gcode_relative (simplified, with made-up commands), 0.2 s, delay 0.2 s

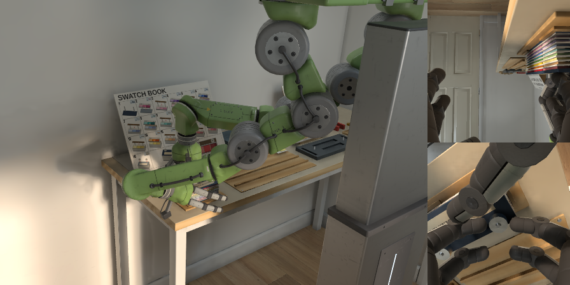R 447 205 50, 7 -3 -100, 44 90 0, 23, tips 19 -20 131, 18 20 131, -18 20 130, -18 -19 131. L 321 213 74, 7 -91 -41, 100 7 2, 126, tips 18 71 147, 18 -72 147, -18 -71 147, -18 71 147. Base. Camera -591 863 711, 74 -55 -39, -58 -82 4

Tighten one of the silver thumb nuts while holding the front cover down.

T1 G91 G1 X1.3 Y2.9 Z-0.8 A0.0 B0.0 C10.7 S23.1
